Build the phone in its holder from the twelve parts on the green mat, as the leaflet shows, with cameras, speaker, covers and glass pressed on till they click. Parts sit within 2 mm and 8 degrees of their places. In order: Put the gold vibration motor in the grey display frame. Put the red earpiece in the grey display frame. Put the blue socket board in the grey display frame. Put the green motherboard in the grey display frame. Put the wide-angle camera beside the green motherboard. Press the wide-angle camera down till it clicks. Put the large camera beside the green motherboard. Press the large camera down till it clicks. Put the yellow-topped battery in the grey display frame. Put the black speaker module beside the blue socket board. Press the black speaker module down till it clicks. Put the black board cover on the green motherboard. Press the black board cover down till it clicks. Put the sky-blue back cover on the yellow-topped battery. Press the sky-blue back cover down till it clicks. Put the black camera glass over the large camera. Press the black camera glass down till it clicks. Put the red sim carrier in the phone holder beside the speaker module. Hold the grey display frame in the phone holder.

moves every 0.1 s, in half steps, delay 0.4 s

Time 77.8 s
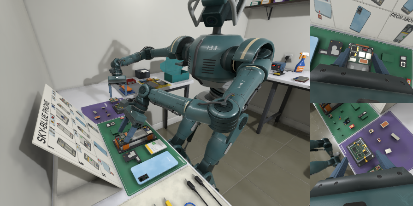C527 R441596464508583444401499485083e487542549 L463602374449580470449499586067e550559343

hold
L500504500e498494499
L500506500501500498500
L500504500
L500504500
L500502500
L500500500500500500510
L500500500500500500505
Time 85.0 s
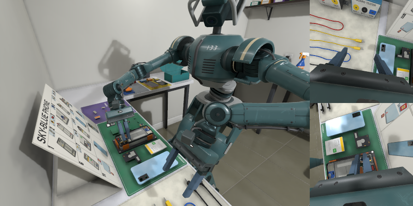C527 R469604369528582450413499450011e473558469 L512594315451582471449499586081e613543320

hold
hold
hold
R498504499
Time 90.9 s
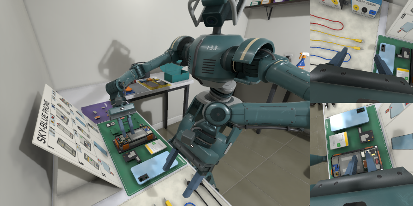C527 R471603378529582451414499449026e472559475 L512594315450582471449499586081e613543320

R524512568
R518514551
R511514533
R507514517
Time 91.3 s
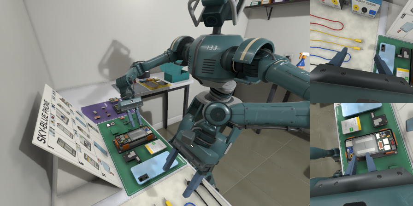C527 R478604396529582451414499449026e470560495 L512594315450582471449499586081e613543320

hold
hold
R498500499
hold
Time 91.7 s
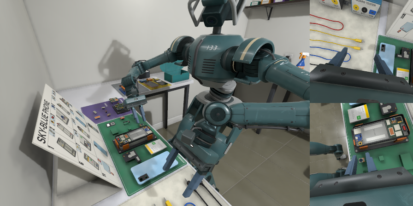C527 R482607406529582451414499449026e471561507 L512594315451582471449499586081e613543320

R500500500
hold
hold
R500506500502500501500
R500512500
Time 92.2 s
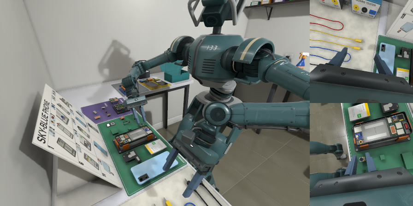C527 R482608406529582451414500448026e471561508 L512594315451582471449499586081e613543320

R500514500
R500514500
R500510500
R500506500
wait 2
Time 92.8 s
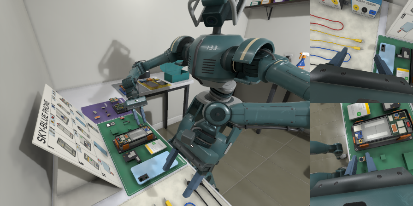C527 R482609406529582451414500448026e472562507 L512594315451582471449499586081e613543320

R500500500500500500497
R500500500500500500496
R500500500500500500497
hold
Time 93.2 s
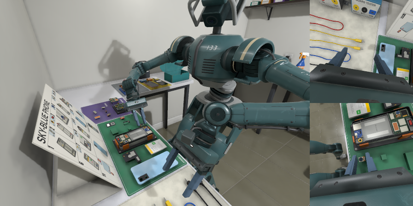C527 R482611406529582451414500448026e472563507 L512594315451582471449499586081e613543320

R500500500500500500497
hold
hold
hold
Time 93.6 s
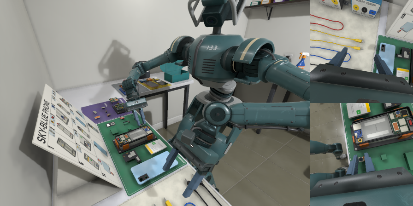C527 R482611406529582451414500448020e472563507 L512594315451582471449499586081e613543320

R500494500
R498490499
R497486497500508500500
R496484493500518500500
R491480481500532500500
R483478468500544500500
R480478456500550500500
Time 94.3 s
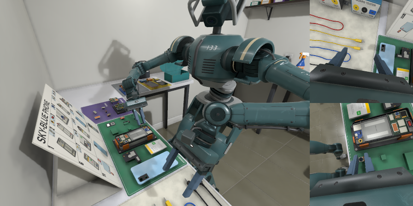C527 R482610406529582451414500448019e472562507 L512594315451582471449499586081e613543320

R477484451500552500500
R476488449500552500500
R474492448500552500500
R474494448500554500500
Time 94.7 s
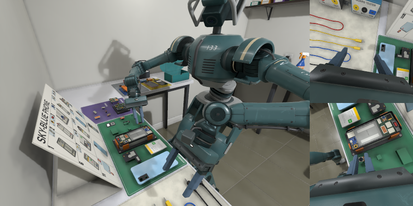C527 R480606402517582446405500469019e471561506 L512594315451582471449499586081e613543320

R474494448499554502500
R474496448499552502500
R474498448500552500500
R473500450500552500500
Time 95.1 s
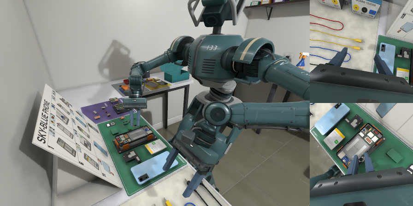C527 R474603391496583444400499507019e471562496 L512594315451582471449499586081e613543320

R475500453500552500500
R479504458500550500500
R483504466500546500500
R487506475499538502500
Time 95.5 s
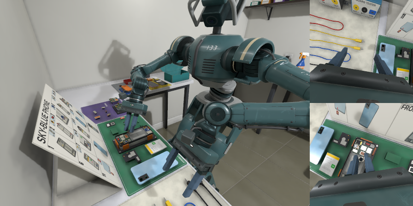C527 R468602379474582450411499545019e473565480 L512594315451582471449499586081e613543320

R491506483499530502500e514486460
R495504490500520500500e503478476
R497502497500512500500e500484487
R500502500
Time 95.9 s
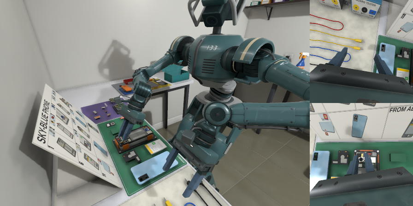C527 R464603370457582463433499575019e479565464 L512594315451582471449499586081e613543320

hold
hold
hold
hold
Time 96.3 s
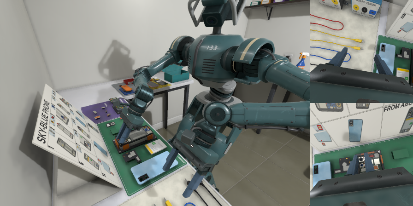C527 R462603367451582471447498585019e480562458 L512594315451582471449499586081e613543320

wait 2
R500504500500504500500
R500506500500506500500
R500506500500504500500
R500504500500502500500
hold
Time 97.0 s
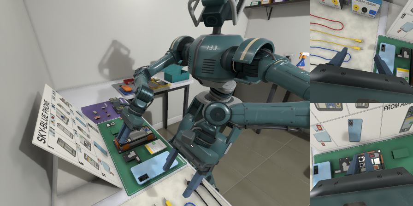C527 R462604367451582471447498585019e480562458 L512594315451582471449499586081e613543320

R500500500500500500504
hold
hold
hold
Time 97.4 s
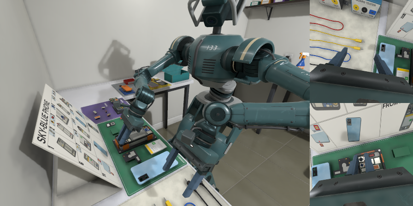C527 R462605367450582472450499587019e481562457 L512594315451582471449499586081e613543320

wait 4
R500496500
R500492500
R499494498
R499498498498500499500
hold
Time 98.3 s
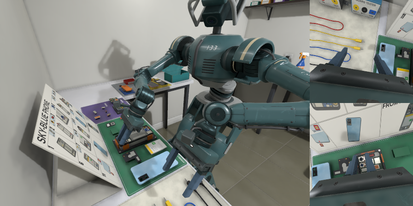C527 R462605367450582472450499587023e481562457 L512594315451582471449499586081e613543320

hold
R501500498500500500477
hold
R500500500
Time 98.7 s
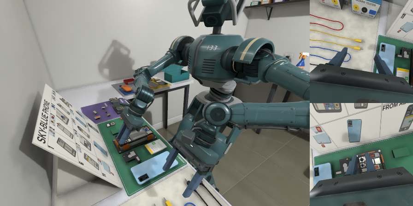C527 R462604367450582472450499587023e481562457 L512594315451582471449499586081e613543320

hold
hold
hold
R500502500
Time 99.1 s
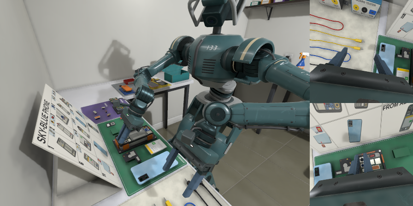C527 R462604367450582472450499587009e481562457 L512594315451582471449499586081e613543320

R500506500
R500512500
R500516500
R500520500e498496499
R500526500e496492499
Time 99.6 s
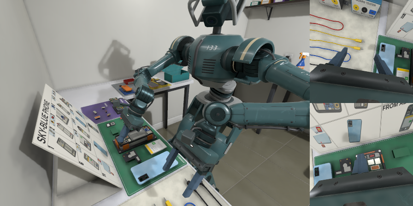C527 R462604367450582472450499587000e481562457 L512594315451582471449499586081e613543320

R500532500e498496499
R499534502
R500534500
hold
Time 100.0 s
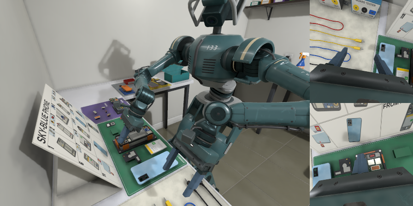C527 R462605367449581471450500586000e481561457 L512594315450582471449499586081e613543320

hold
R500526500
R500516500
R500510500
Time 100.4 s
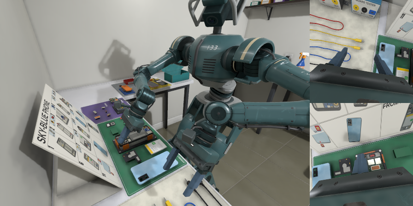C527 R462605367448581471450500587000e480560457 L512594315450582471449499586081e613543320

R500504500
R500502500
hold
hold
hold
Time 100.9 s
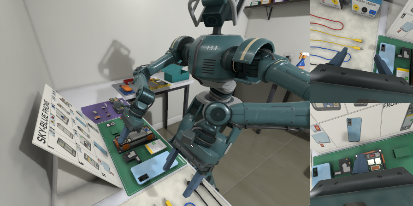C527 R462605367449581471450499587000e480559457 L512594315451582471449499586081e613543320

hold
R500496500
R502490501500500500540
R511486499500500500540
R525486499499500502540
R549488498499498502540
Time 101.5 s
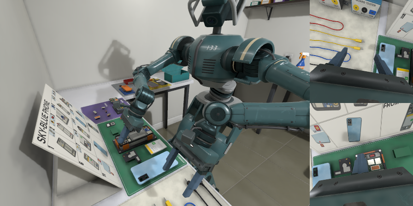C527 R462605367450582472450499587000e480559457 L512594315450582471449499586081e613543320

R570492498500498500540
R582496498500500500540e514502481
R584502498499500502500e512488474
R580506497e514492475
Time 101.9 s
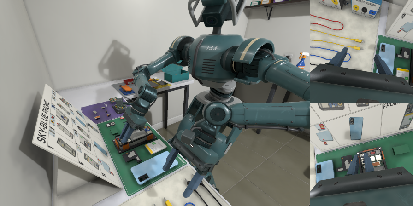C527 R466602367449581471450499586022e480559456 L512594315451582471449499586081e613543320

R576510498500498500500e516494474
R565516499e516490475
R551518498e515496479
R530516498
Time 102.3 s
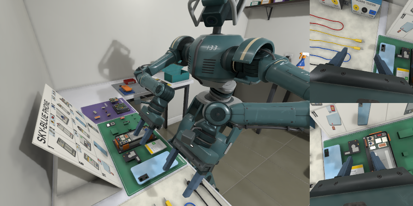C527 R483602367449581470449499586058e482558452 L512594315451582471449499586081e613543320

R513514500500500500500
R504508499
hold
hold
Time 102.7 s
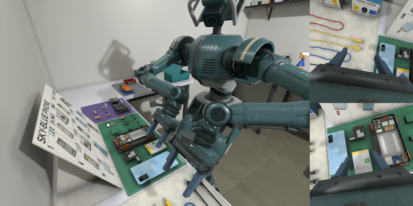C527 R496605366450581470448499586067e486557447 L512594315451582471449499586081e613543320

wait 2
R500508500
R500514500
R500514500
R500512500
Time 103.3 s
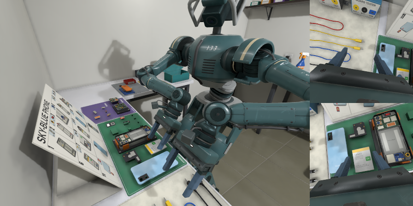C527 R497606366449581470448500586067e487558446 L512594315451582471449499586081e613543320

R500510500
hold
R500502500
R500500500500498500497
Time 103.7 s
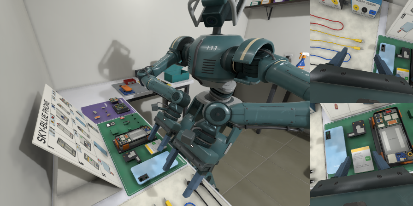C527 R497609366449581470448499586067e487559447 L512594315451582471449499586081e613543320

hold
R498500499500500500497
hold
R500500500500500500497
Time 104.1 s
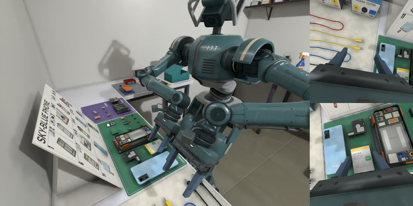C527 R497610366450581470448500586065e487560447 L512594315451582471449499586081e613543320

hold
R500500500500500500497
hold
hold
R500496500
